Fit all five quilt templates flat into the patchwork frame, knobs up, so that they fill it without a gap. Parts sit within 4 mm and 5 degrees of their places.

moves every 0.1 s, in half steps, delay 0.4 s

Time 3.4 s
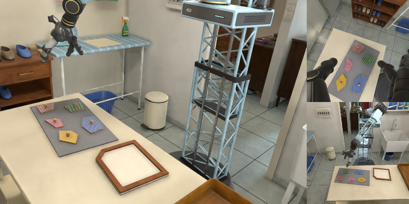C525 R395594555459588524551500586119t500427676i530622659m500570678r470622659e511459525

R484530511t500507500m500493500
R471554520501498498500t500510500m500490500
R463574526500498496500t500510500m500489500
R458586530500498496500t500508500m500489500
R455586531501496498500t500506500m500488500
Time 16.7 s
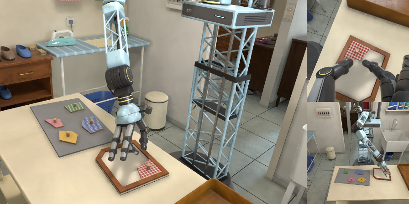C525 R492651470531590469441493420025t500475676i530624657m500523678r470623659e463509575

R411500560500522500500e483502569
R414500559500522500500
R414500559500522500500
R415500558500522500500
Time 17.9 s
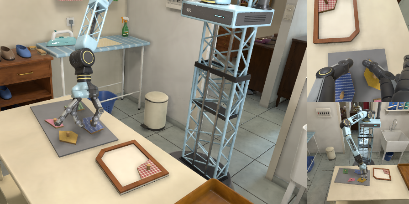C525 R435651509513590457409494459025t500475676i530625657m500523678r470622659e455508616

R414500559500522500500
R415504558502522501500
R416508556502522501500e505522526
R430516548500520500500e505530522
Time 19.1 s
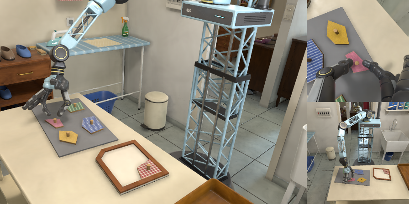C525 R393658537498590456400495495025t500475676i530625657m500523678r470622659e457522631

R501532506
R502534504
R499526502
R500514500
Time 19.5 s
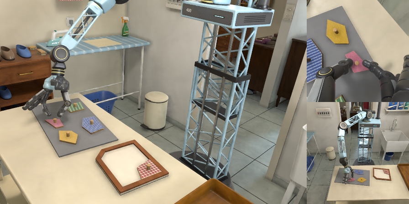C525 R393659537498590456400495494025t500475676i530625657m500523678r470622659e457523631

hold
hold
R500500500
Rt500502500m500498500r500503498
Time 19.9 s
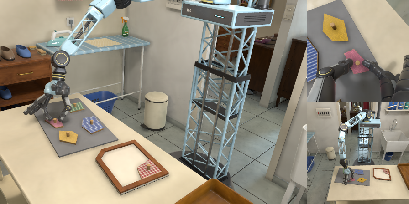C525 R393665537498590456400495494025t500475676i530625657m500523678r470622659e458528630

Rt500505500m500495500
Rm500495500
Rt500505500m500495500
Rt500505500m500494500
Rt500505500m500495500
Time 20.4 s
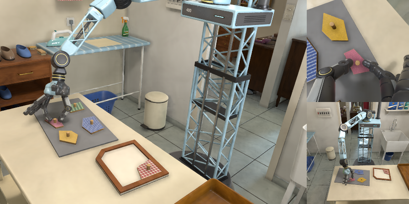C525 R393665537498590456400495494022t500476676i530625657m500522678r470623658e458528630

Rt500505500m500494500
Rt500502499i500499501m500496498r500499501
Rt500504498i500493506m500493496r500493506
R500486500
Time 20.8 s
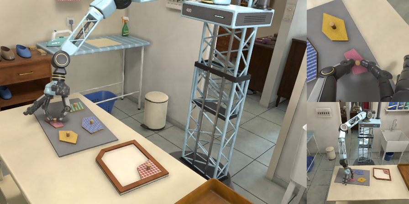C525 R393665537498590456400495494011t500481676i530625657m500516679r470625657e458528630

R502468497500502500500t500506498i500492506m500491497r500492506
R517446484500510500500i500492506r500492506
R536434468500520500500i500492506r500492506e487402487
R553450453500526500500i500492505r500492505e490394456
R566474442501528498500i500492505r500492505
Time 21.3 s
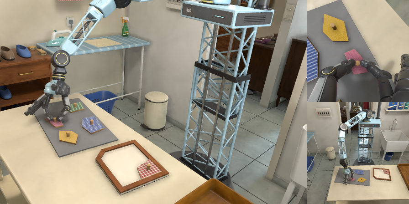C525 R393662537497590456400494495010t500482676i530618662m500516678r470618662e457524630

R566490440501528498500i500493504r500493504
R557496446501524498500i500494503r500495503
R555498454501522498500
R551498456502522501500
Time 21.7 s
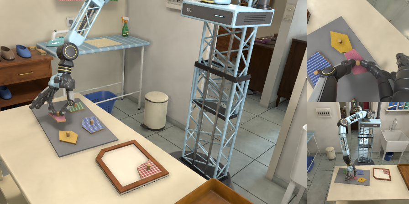C525 R404652528489589457401495513010t500482676i530608669m500516678r470608669e455502620

R551498452502522501500
R552500450502522501500
R554500451502522501500e546472380
R559498447502524501500e552478382
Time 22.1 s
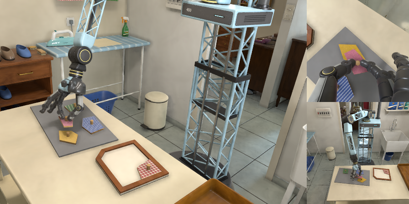C525 R416651517482589459405495531010t500482676i530602672m500516678r470604672e458489594

R566500442503528499500e560480380
R569500434502530501500e567486381
R572500434502530501500e571488389
R571500435502530501500e574492395
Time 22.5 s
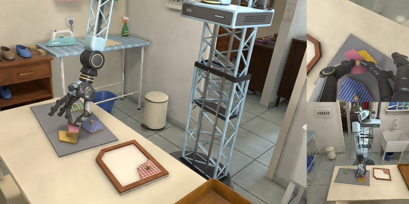C525 R428651506475589463412496548010t500482676i530602672m500516678r470604672e468482569

R571500436502528501500e573498404
R572502434502528501500e573502413
R568502436502528501500e577500418
R566500440502528501500e585502416
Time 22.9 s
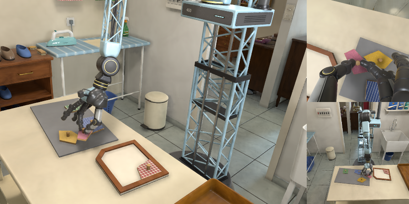C525 R442651492467590470426496567010t500482676i530602672m500516678r470604672e482479546

R565500441500526500500e599502413
R560502445500524500500e608506414
R553500448502522501500e607510423
R549498451502522501500e592510439
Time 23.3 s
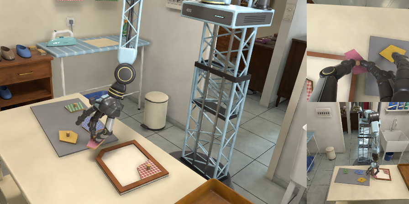C525 R457651479461590478442495581010t500482676i530602672m500516678r470604672e498479529

R553500448502524501500e555516464
R561500444500526500500e521516485
R566502440500528500500e512526489
R570506433502532501500e519538484
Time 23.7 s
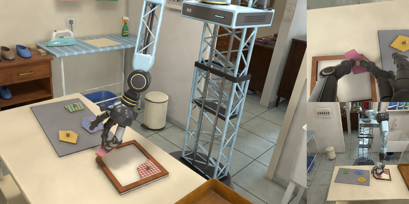C525 R469651467458590485457495590010t500482676i530602672m500516678r470604672e518481513

R575516431500532500500
R561528444500526500500
R539538463500516500500
R518534483500508500500
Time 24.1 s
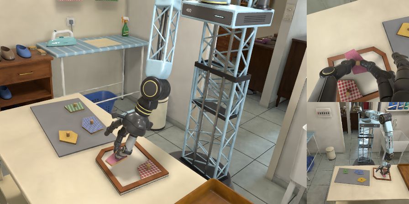C525 R483651454456590495478495597010t500482676i530602672m500516678r470604672e523486510

R503520495
R498508499
R499504502
hold
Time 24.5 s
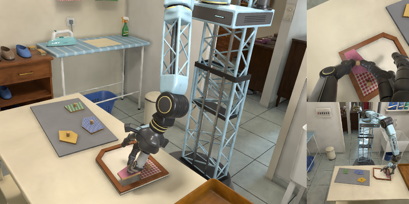C525 R493658446456590502492494599010t500482676i530602672m500516678r470604672e527499507

hold
hold
R500502504499500494500
R499506506497500489500
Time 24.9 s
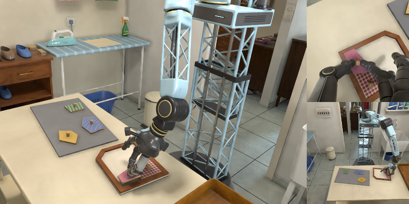C525 R493660446456590501492494600010t500482676i530602672m500516678r470604672e527500506

R497506508498498487500
R500504504498498487500
R499506502499500490500
R498510499
R496508500
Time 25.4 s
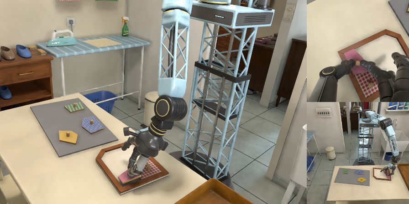C525 R493661446460592500491496600010t500482676i530602672m500516678r470604672e523500509

R497504498499500502500
R499502497500500504500
R501504498500500507500
R503506499499500509500
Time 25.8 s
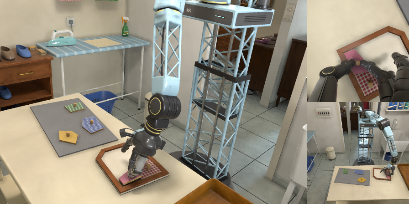C525 R492663447465594500491496600010t500482676i530602672m500516678r470604672e519501511

R504508500498500511500
R506508499500500512500
R504506498499500509500
R503502499500500504500
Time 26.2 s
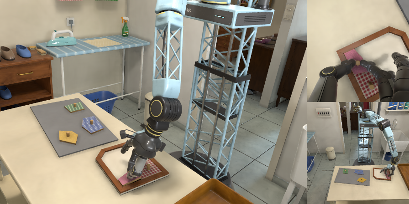C525 R492663446462592500491496600010t500482676i530602672m500516678r470604672e523502509

R502500501
hold
hold
R501500498
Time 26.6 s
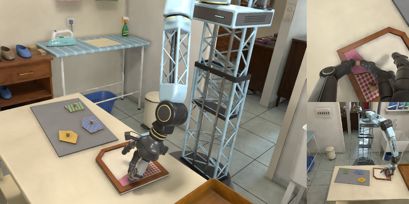C525 R493665446456590499491497600010t500482676i530602672m500516678r470604672e528504506

Rt500504499m500493498
R500500500t500501499m500498499
Rt500499500m500501500
hold
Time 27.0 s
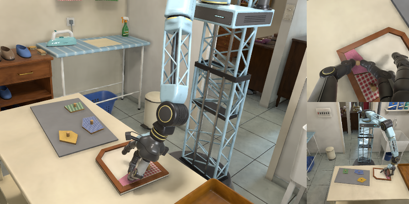C525 R493665446455590499491496600010t500482676i530602672m500516678r470604672e528504506

Rt500499500
Rt500499500m500501500
Rt500496500m500503500
Rm500504500
Ri500503499r500503499
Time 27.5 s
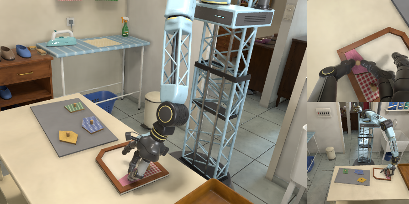C525 R493665446456590499491496600014t500480676i530602672m500518679r470604672e528504506

Ri500507496r500507496
R500498500
R500484500t500497500i500511493m500503499r500510493
R496468502i500511492m500502499r500512491
R481446516500502500500i500511492r500512491e491442506
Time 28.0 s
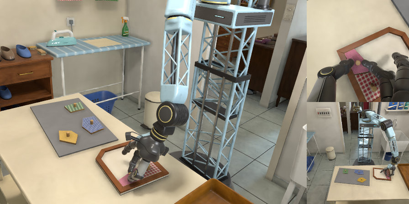C525 R493665446456590499491496600021t500477676i530605671m500521679r470607671e528504506

R461434532500504500500i500509493r500509493e480430513
R439448549501506498500e462442523
R421474566503508499500i500505497r500503498
R414490571503508499500
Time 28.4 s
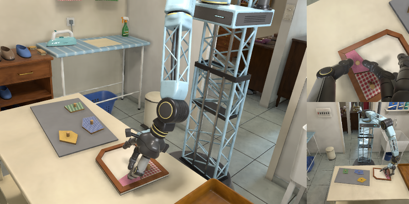C525 R492658447455589499492497600025t500475676i530617663m500523678r470619662e527497506

R413498573501508498500
R414500571500508500500r500501499
R414500571500508500500
R415498569501508498500i500501499e453492534
